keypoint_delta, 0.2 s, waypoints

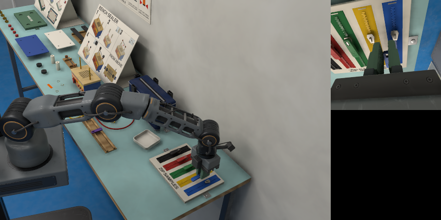R 185 986 906, 1 100 0, 57 0 -82, 12. Base. Camera 1042, 3 61 79, 100 -5 0

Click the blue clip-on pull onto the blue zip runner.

R494500473505500490491500509 B506500520
